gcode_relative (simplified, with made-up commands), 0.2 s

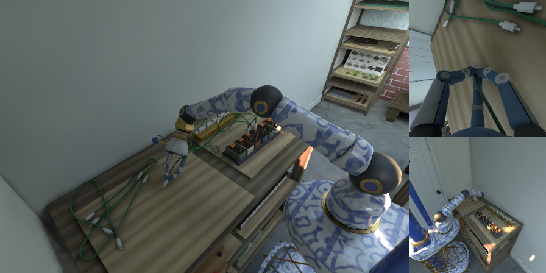R 603 291 894, -23 70 -68, 23 -64 -73, 1, tips 0 -14 146, 5 2 147, -5 3 147. Base. Camera 99 584 1537, 55 -55 -63, -72 -69 -3

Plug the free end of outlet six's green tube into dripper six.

G91 G1 X7.4 Y-13.7 Z36.2 A-0.6 B-3.2 C2.7 S0.0
